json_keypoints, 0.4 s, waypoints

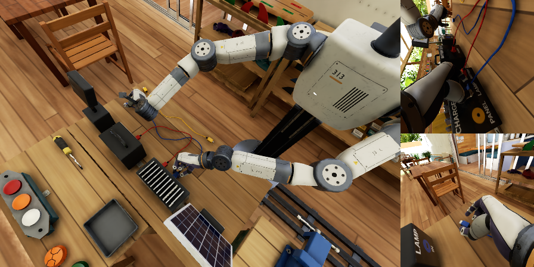R 560 -697 57, 37 -61 -70, -82 -57 7, 18, tips 15 24 124, 15 70 125, 7 43 74, -10 40 66, -21 39 60. L 639 -258 57, 71 -2 -70, 5 100 3, 3, tips 17 -35 124, 16 -61 124, 6 -45 63, -10 -43 56, -22 -42 51. Base. Camera 775 -95 791, -41 -27 -87, -68 73 9
{"right": {"points": [516.6, -623.5, 141.9, 575.9, -685.8, 56.1, 545.0, -707.4, 58.8], "thumb": [15.0, 23.8, 124.0], "index": [15.3, 69.9, 125.4], "middle": [6.6, 43.4, 74.2], "ring": [-10.0, 40.1, 66.2], "little": [-21.2, 39.0, 59.6]}, "left": {"points": [552.7, -255.7, 141.1, 639.2, -246.1, 57.5, 637.9, -269.4, 56.8], "thumb": [16.6, -34.7, 123.8], "index": [15.5, -61.1, 124.4], "middle": [6.5, -44.9, 62.6], "ring": [-10.4, -43.1, 55.7], "little": [-21.8, -41.8, 50.8]}, "base": [0.0, 0.0, 0.000]}

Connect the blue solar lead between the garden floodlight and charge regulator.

{"right": {"points": [518.3, -623.5, 140.7, 577.6, -685.7, 54.8, 546.4, -707.5, 57.5], "thumb": [14.9, 23.9, 124.0], "index": [15.3, 70.3, 125.4], "middle": [6.6, 43.6, 73.5], "ring": [-10.1, 40.1, 66.4], "little": [-21.1, 39.1, 58.8]}, "left": {"points": [578.2, -245.9, 136.8, 665.6, -237.2, 54.4, 663.4, -257.0, 52.4], "thumb": [18.8, -64.9, 109.8], "index": [21.4, -32.2, 110.8], "middle": [6.4, -45.0, 62.7], "ring": [-10.8, -42.6, 56.0], "little": [-21.4, -41.8, 50.8]}, "base": [0.0, 0.2, 0.000]}
